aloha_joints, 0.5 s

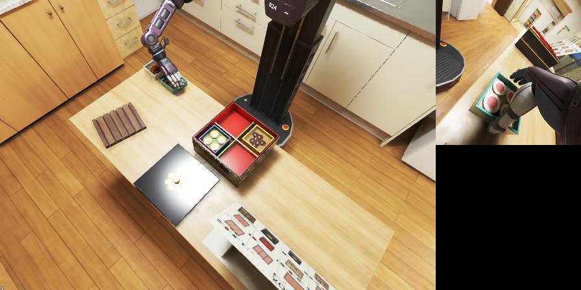R joints 55 52 -78 60 123 -65 -99, 476 -276 38, 0 5 -100, 3 100 5, 81, tips 13 -16 100, 18 95 101, 3 95 102, -11 96 99, -24 93 82. Torso joints 729. Base. Camera 936 394 879, -35 -30 -89, -67 75 2
[0.959, 0.906, -1.359, 1.053, 2.146, -1.142, -1.725, 1.00, 0.013, -0.016, 0.100, 0.018, 0.095, 0.101, 0.003, 0.095, 0.102, -0.011, 0.096, 0.099, -0.024, 0.093, 0.082, 0.729, 0.000, 0.000, 0.000]

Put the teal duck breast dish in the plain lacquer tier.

[0.943, 0.888, -1.354, 1.020, 2.146, -1.139, -1.750, 0.99, 0.013, -0.010, 0.103, 0.018, 0.090, 0.104, 0.003, 0.090, 0.105, -0.011, 0.091, 0.102, -0.024, 0.088, 0.086, 0.729, 0.000, 0.000, 0.000]
